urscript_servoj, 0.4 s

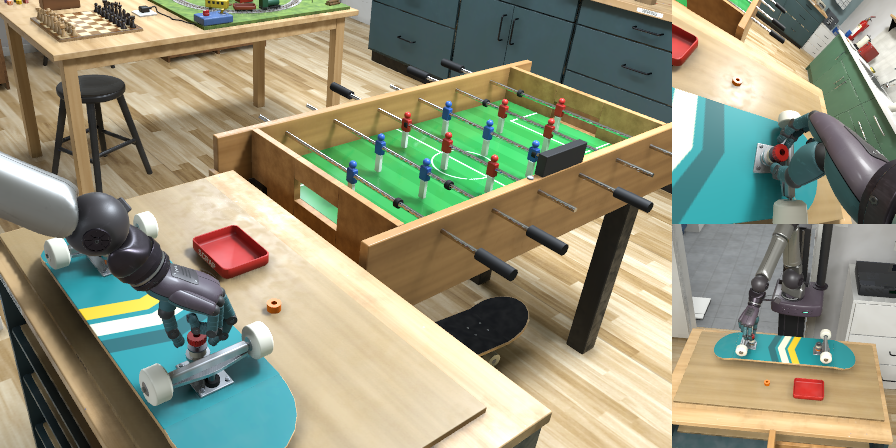R joints 32 10 13 115 -2 20 -1, 499 -135 114, -1 0 -100, 96 -29 -1, 31, tips 15 24 125, 24 70 126, 7 70 125, -10 40 66, -22 40 59. Torso joints 578. Camera 196 -854 774, 51 69 -52, 82 -57 6
servoj([0.5553, 0.1689, 0.2298, 1.9989, -0.0326, 0.3447, -0.0240])
rq_move(171)
set_thumb([0.015, 0.024, 0.125])
set_index([0.024, 0.070, 0.126])
set_middle([0.007, 0.070, 0.125])
set_ring([-0.010, 0.040, 0.066])
set_little([-0.022, 0.040, 0.059])
set_torso([0.578])

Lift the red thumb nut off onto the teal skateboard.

servoj([0.0631, 0.1928, -0.1238, 1.9640, -0.6962, 0.5698, 1.1798])
rq_move(172)
set_little([-0.021, 0.040, 0.059])
